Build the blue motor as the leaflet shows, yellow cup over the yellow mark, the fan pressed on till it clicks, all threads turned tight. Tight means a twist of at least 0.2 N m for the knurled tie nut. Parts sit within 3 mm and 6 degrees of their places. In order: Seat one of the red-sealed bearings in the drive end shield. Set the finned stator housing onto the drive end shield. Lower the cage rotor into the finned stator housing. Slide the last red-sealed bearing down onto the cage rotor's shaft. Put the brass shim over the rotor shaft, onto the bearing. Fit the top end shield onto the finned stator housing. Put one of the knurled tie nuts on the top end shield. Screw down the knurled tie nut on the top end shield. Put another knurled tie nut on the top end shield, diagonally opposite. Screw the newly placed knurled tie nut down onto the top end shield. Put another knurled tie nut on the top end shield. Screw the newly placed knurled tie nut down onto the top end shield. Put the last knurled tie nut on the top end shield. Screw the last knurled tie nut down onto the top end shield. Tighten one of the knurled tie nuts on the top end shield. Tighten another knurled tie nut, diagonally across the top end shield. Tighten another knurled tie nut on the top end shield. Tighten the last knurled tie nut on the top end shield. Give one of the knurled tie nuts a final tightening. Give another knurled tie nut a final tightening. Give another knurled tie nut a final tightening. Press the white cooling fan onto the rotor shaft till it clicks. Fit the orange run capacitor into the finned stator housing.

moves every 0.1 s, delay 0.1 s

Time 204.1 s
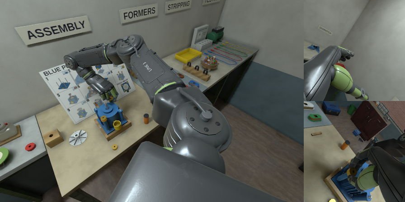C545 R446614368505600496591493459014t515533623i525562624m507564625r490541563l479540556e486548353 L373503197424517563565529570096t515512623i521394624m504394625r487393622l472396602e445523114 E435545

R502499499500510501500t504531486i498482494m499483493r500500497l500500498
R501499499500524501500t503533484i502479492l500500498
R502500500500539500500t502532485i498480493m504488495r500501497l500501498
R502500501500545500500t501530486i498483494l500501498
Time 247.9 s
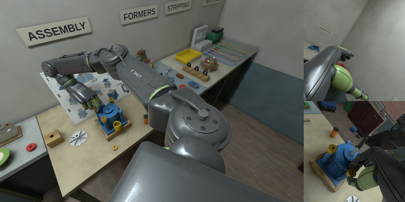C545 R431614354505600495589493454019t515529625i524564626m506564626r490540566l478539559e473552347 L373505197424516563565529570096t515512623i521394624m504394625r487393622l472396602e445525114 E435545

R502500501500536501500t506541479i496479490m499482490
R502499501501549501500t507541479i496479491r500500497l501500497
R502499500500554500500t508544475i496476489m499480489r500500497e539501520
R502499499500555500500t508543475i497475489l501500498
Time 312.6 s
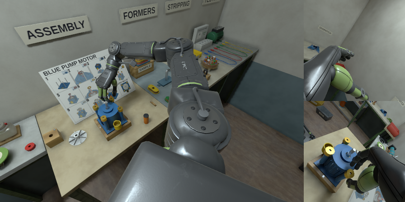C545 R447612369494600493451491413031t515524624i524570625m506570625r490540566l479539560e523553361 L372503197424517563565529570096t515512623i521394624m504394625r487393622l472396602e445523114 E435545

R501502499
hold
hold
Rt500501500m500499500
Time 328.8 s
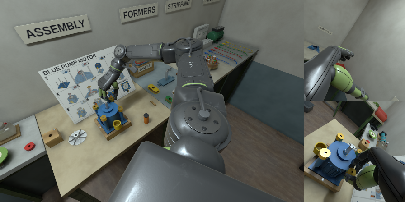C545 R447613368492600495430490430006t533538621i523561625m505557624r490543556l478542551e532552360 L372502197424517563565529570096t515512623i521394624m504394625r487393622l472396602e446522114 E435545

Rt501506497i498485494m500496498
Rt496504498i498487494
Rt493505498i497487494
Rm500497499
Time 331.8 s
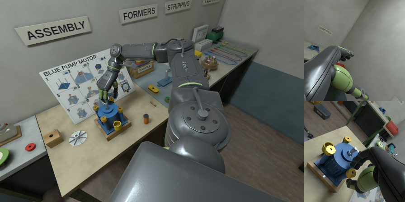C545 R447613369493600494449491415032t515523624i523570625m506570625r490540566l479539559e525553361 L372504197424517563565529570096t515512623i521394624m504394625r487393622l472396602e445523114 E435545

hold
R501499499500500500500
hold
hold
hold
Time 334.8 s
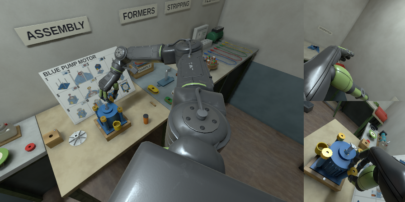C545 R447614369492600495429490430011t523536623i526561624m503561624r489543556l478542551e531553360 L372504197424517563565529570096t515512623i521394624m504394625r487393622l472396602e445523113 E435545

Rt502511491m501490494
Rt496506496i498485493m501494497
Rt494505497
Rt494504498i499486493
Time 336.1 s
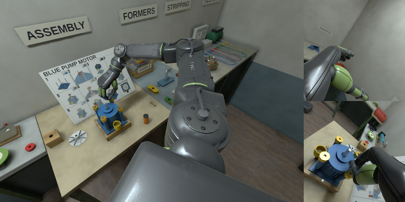C545 R447609369491599495429490430000t533558610i520561623m507560623r489543556l478541551e532552360 L373504197424516563565529570096t515512623i521394624m504394625r487393622l472396602e445523114 E435545

R500496499t487471513i501509502m500509502r500499505l500499503
Rt487478509i501505502m500505502r500499503l501499505
Rt489486504i502502501r500501505
Rt494492502r500499505l501499504
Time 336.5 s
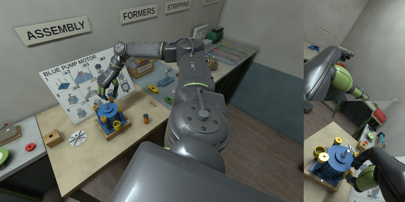C545 R447609369492599495429490430025t520530623i521571625m507569625r490541561l478540556e533552360 L372504197424517563565529570096t515512623i521394624m504394625r487393622l472396602e445523114 E435545

Rr500499505
Rt498498500i501500500r500500502
Rm500501500r500500501l500500501
hold
R500497499m499500500
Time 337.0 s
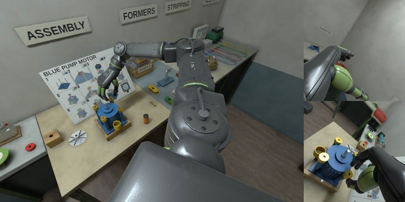C545 R447609369492599495429490430031t515524624i523571625m507570625r490540566l478539559e533552360 L372504197424517563565529570096t515512623i521394624m504394625r487393622l472396602e445523114 E435545

R500491499i500499500
R500483498500501500500m500499500
R500477491500507500500
R500476483501515500500
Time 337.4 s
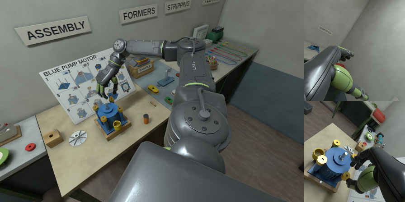C545 R447603367492600495426490433031t515524624i523570625m506570625r490540566l478539560e535551359 L372504197424517563565529570096t515512623i521394624m504394625r487393622l472396602e445523114 E435545

R499485474501523499500
R498496466500530499500
R498502464500531500500
R498504466500529501500
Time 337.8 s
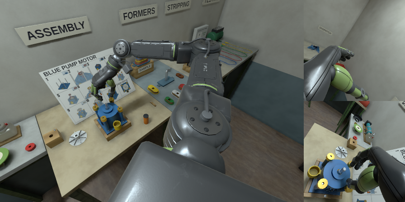C545 R447600357492600498408492462031t515524624i523570625m506569625r490540566l478539560e544552357 L372504197424516563565529570096t515512623i521394624m504394625r487393622l472396602e445523114 E435545

R498505468500528500500
R498510470500527500500
R497517473500525501500
R498522478499520501500
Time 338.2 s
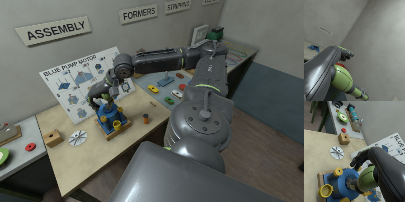C545 R446604343491600501400491501031t515524624i523570625m506569625r490540566l478539560e549553355 L372504197424516563565529570096t515512623i521394624m504394625r487393622l472396602e445523114 E435545

R499522488499511501500
R499519496500504501500
R500512500
R501506501
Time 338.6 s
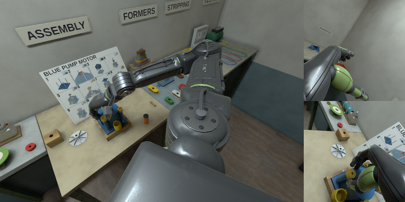C545 R445613338491600502402491515031t515524624i523570625m506569625r490540566l478539560e546553357 L372504197424517563565529570096t515512623i521394624m504394625r487393622l472396602e445523114 E435545

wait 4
R500499500
hold
R500499501
hold
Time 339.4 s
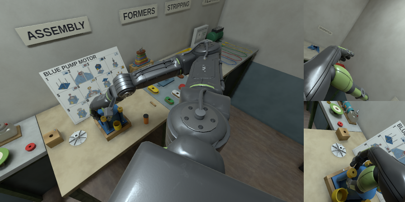C545 R445614339491600502402490515031t515524624i523570625m506569625r490540566l478539560e546553357 L372504197424516563565529570096t515512623i521394624m504394625r487393622l472396602e445523114 E435545

R500499500
hold
Rt500504500i500496500m500495500
Rt500511500i500489500m500489500
Rt500506500i500495500m500497500
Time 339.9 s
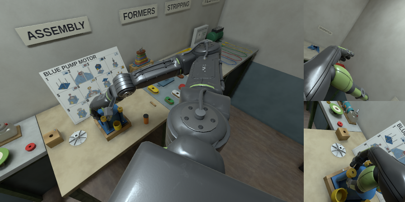C545 R445614339491600502402490515027t515525624i523568625m506567625r490540566l478539560e546553357 L372504197424516563565529570096t515512623i521394624m504394625r487393622l472396602e445523114 E435545

Rt502520494i499490497m499491496r500500498l501500498
Rt505539481i497482492m499483490r500500497
Rt508551466i496473487m498475485l501500497
Rt508549467r500500497
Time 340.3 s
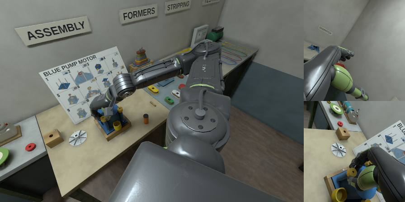C545 R446614339491600502402491515015t515533623i524563625m507562624r490540563l479539557e546553357 L372504197424516563565529570096t515512623i521394624m504394625r487393622l472396602e445523114 E435545

Rt508550467i496472487m498474486r500500497l501500497
Rt508549467
Rm498473485r500500497l500500498
Rt509548468l500500498
Rt508547469i497473487m499475486r500501497l500500498
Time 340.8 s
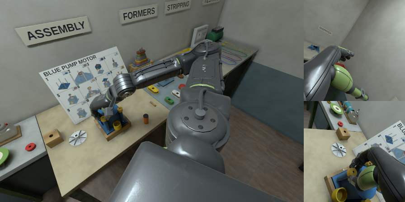C545 R446614339491600502402491515014t515533623i523563625m505562624r490540559l479539554e546553357 L372504197424516563565529570096t515512623i521394624m504394625r487393622l472396602e445523114 E435545

R499499500500501500500t508546471i497474488m500476487l500501498
R499499500500508500500t508545472m500477487
R500499499500515500500t508545473i498475489m499477488r500501499l500501499
R500499500500518500500l500501499
R500499500500518500500r499501499e486498506
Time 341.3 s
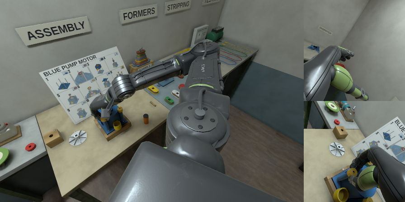C545 R446614338491600502405491529015t512533623i521563625m504562625r490541557l478540552e543554358 L372504197424516563565529570096t515512623i521394624m504394625r487393622l472396602e445523114 E435545

R500499500500512500500
R500498499500505500500
Rt512544474r500502499l500501499
hold
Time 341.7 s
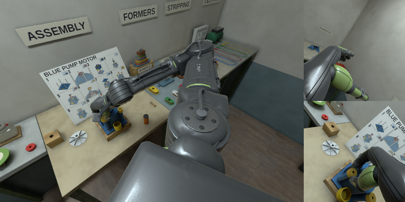C545 R446615339492600503410491542015t511533623i519564625m506562625r490542557l478541551e541554358 L372504197424517563565529570096t515512623i521394624m504394625r487393622l472396602e445524114 E435545

hold
hold
hold
hold
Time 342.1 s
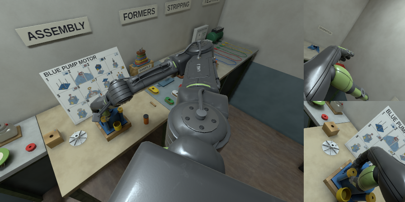C545 R446615339492600503410491542015t511533623i519564625m506562625r490543556l478542551e541554358 L372504197424517563565529570096t515512623i521394624m504394625r487393622l472396602e445524114 E435545

hold
Rt519543475
Rt522542474
hold
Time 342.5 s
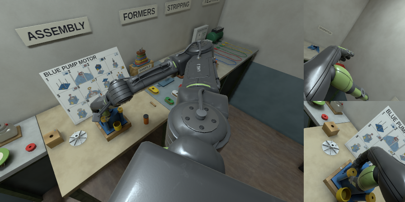C545 R446615339492600504410491542015t515532624i519564625m506561625r490543556l478542551e541554358 L372504197424517563565529570096t515512623i521394624m504394625r487393622l472396602e445524114 E435545

R500498497t518543474i501473488m499479488
Rm499484491
Rm499488492
hold
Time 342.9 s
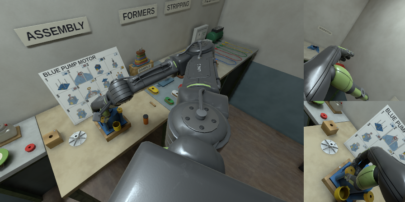C545 R446615339492600504410491542007t525533623i521566626m504545617r490543556l478542551e541554357 L372504197424517563565530570096t515512623i521394624m504394625r487393622l472396602e444524113 E435545

Rt510540475
Rt498511493i499474489m499504502
Rt499506494m499507505
Rt498506494m498509506
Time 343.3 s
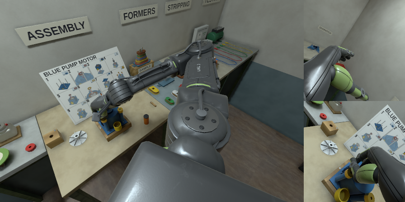C545 R446615339492600504410491543000t537567604i525559624m505541613r490543556l478542551e541554357 L372504197424517563565529570096t515512623i521394624m504394625r487393622l472396602e445524113 E435545

Ri495478489m499505503
R502498493t497505496i494482492m500503502
R502496493t500500499i498495498m500501500
R501493494t503495502i504501500
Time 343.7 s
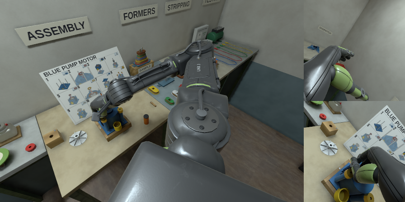C545 R446615339492600504410491543000t535570601i520560624m505542614r490543556l478542551e541554358 L373504197424517563565529570096t515512623i521394624m504394625r487393622l472396602e445524113 E435545

R501489494t502493503i504503500m500502500
R501486495501500500500t501493503i503504500m499504500
R501490499t494476515i502510501m499517507r500498503l501498504
R500493501t487470518i500507501m500520509r500496505l500499503
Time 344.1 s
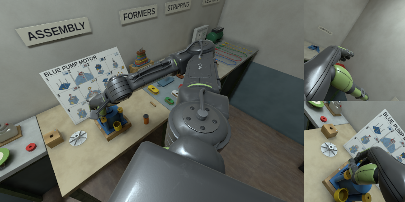C545 R446610339492600504410491542000t537559607i525566625m504549616r490543556l478542551e541553359 L372504197424516563565529570096t515512623i521394624m504394625r487393622l472396602e445524114 E435545

Rt486470516m501518508r500499505l501498506
Rt488478508m502511504r500499503l500499503
Rt489487503i499501500m502506502r500500502l500500502
R501499499m501504501r500500502l500500502
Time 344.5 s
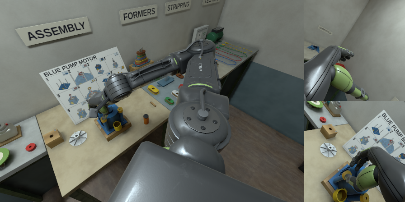C545 R446609339492600504410491542024t522529623i525570625m505567624r490541561l478540556e541553358 L372504197424517563565529570096t515512623i521394624m504394625r487393622l472396602e445524114 E435545

Rt495496501r500500502
Rt498498501r500500502
Rr500500502l500500502
Rt499499500r500500502
Rr500500502l501500501
Rl501499501
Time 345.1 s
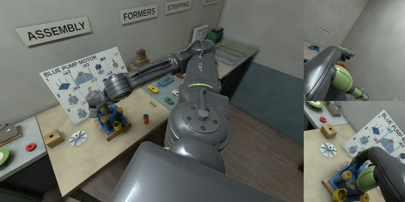C545 R446609339492600504410491542032t515523624i524570625m506570625r490540566l478540559e541553358 L372504197424517563565529570096t515512623i521394624m504394625r487393622l472396602e445524114 E435545

R500500500
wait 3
R501502500500496500500
R501505499500492500500
R501508499499487500500
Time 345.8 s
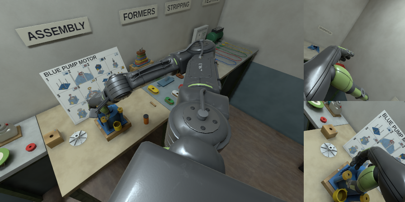C545 R446610339492600504409491540032t515523624i524570625m506570625r490540566l479539560e542553358 L372504197424517563565529570096t515512623i521394624m504394625r487393622l472396602e445524114 E435545

R501510499499484500500
R501509499500485500500
R500506500500489501500
R500502500500494501500
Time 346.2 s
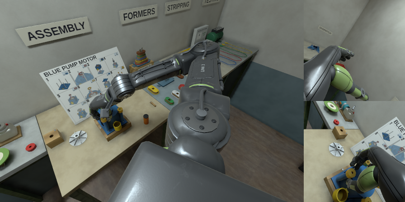C545 R446614338491600502403491521032t515523624i524570625m506570625r490540566l479539560e545553357 L372504197424516563565529570096t515512623i521394624m504394625r487393622l472396602e445524114 E435545

hold
hold
Rt500505500i500495500m500495500
Rt500512500i500489500m500489500
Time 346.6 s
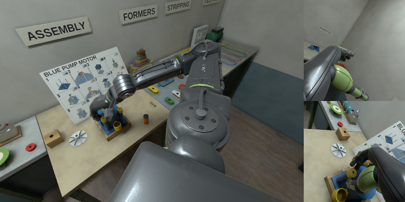C545 R445615339490600502402490516030t515524624i524570625m506569625r490540566l479539560e545553357 L372504197424516563565529570096t515512623i521394624m504394625r487393622l472396602e445524114 E435545

Rt500506500i500494500m500495500
Rt501514496i499494498m500495498r500500499l500500499
Rt504534485i497486494m499487493r500500497l500500497
Rt507549470i496476489m499477487l501500497
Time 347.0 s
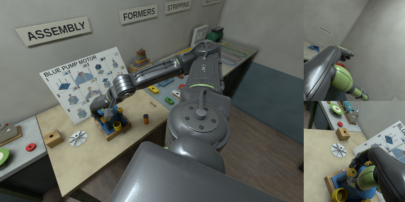C545 R446615338491600502402490516018t516530624i524564625m506563625r490540566l479539559e545553357 L372504197424516563565529570096t515512623i521394624m504394625r487393622l472396602e445524114 E435545

R500499500500500500500t507549468i496474488m499476486r500500497
R499499500t507549467i496472487m500475486r500500497l501501497
Rt507548468
Ri493475488m500474485r500500497
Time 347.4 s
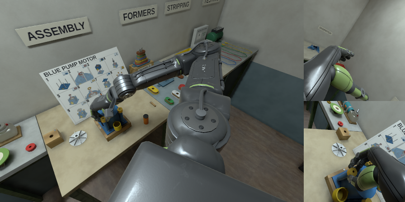C545 R446615338491600502402491516013t516533623i527560624m505562624r490540562l479539556e545553357 L372504197424516563565529570096t515512623i521394624m504394625r487393622l472396602e444524114 E435545

Ri493477489r500500497l500500498
Rt506547469l500500498
R499499501500501500500t506546470i494477489m500475486r500501497l500500498
R499499502500508499500
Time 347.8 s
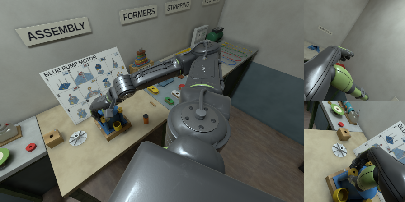C545 R446615338491600502402491515014t514533623i521562625m504563624r490540559l479540553e545554357 L372504197424516563565529570096t515512623i521394624m504394625r487393622l472396602e444524114 E435545

R499499502500515500500i497475488l500501499
R499499500500518500500t507545472i493479490r499501499l500501499
R499499500500518500500t507543475i493482492m498475487
R499499501500512500500t508540477m498477488r500501499l500501499
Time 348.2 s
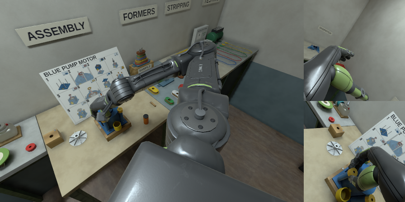C545 R446615338492600503407491535015t512533623i522562625m507564625r490541557l478541552e542554358 L372504197424516563565529570096t515512623i521394624m504394625r487393622l472396602e445524114 E435545

Rt511544474i500476489m498476487r500502499
hold
Rt510543475i497478490
Rt516542476
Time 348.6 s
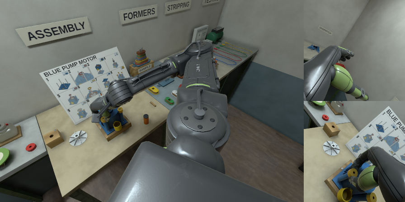C545 R446615338492600503410491542016t511532623i518563625m507563625r490543556l478542551e540554359 L372504197424517563565529570096t515512623i521394624m504394625r487393622l472396602e445524114 E435545

Rt522542476m498477488
hold
Rm498478488
Rt507526480m500480488
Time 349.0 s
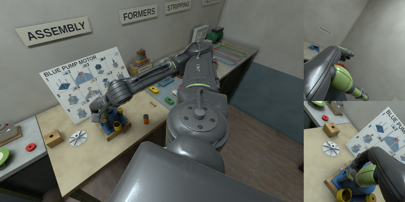C545 R445615338491600503410491542000t532560611i522558623m505557623r490543556l478542551e541554358 L372504197424517563565529570096t515512623i521394624m504394625r487393622l472396602e445524114 E435545

Rt498510491
Rt494507495m500487492
Rt492504497i499486493m499487491
Rt494504497
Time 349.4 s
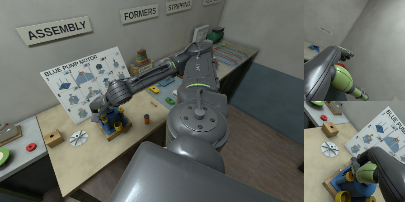C545 R445615339491600504410491542000t534570602i521554622m508554621r490543556l478542551e541554358 L373504197424517563565529570096t515512623i521394624m504394625r487393622l472396602e446524113 E435545

hold
hold
R507496496t496502499i497490496m498490494
R507493496t499500499i498498499m499497498
